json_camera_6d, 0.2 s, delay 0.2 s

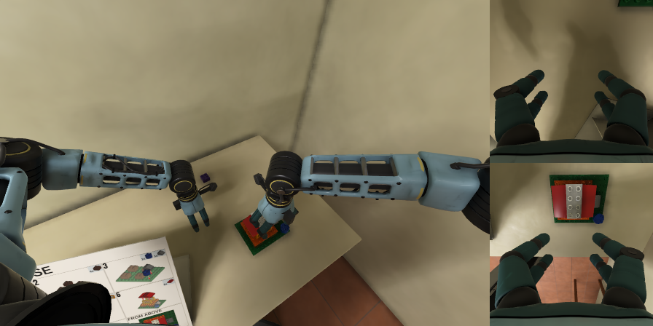R 76 165 553, 0 65 76, 85 -40 35, 60, tips 19 -38 131, 19 38 131, -19 38 131, -19 -38 131. L -168 181 692, 0 66 75, 52 64 -56, 76, tips 19 46 131, 19 -46 131, -19 -47 131, -19 46 131. Base. Head 14 49. Camera 710, 0 -66 -75
{"right": {"position": [0.076, 0.165, 0.553], "rotation": [-0.531, -0.643, 0.552, 0.847, -0.400, 0.349], "gripper": 0.060, "thumb": [0.019, -0.038, 0.131], "index": [0.019, 0.038, 0.131], "middle": [-0.019, 0.038, 0.131], "ring": [-0.019, -0.038, 0.131]}, "left": {"position": [-0.168, 0.181, 0.692], "rotation": [0.853, -0.392, 0.343, 0.521, 0.641, -0.563], "gripper": 0.076, "thumb": [0.019, 0.046, 0.131], "index": [0.019, -0.046, 0.131], "middle": [-0.019, -0.047, 0.131], "ring": [-0.019, 0.046, 0.131]}, "base": [0.000, 0.000, 0.000], "head": [0.243, 0.847]}

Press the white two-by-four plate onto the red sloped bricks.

{"right": {"position": [0.079, 0.169, 0.546], "rotation": [-0.531, -0.637, 0.559, 0.847, -0.398, 0.351], "gripper": 0.060, "thumb": [0.019, -0.038, 0.131], "index": [0.019, 0.039, 0.131], "middle": [-0.019, 0.039, 0.131], "ring": [-0.019, -0.038, 0.131]}, "left": {"position": [-0.168, 0.181, 0.693], "rotation": [0.853, -0.392, 0.344, 0.521, 0.642, -0.562], "gripper": 0.076, "thumb": [0.019, 0.046, 0.131], "index": [0.019, -0.046, 0.131], "middle": [-0.019, -0.048, 0.131], "ring": [-0.019, 0.046, 0.131]}, "base": [0.000, 0.000, 0.000], "head": [0.242, 0.847]}
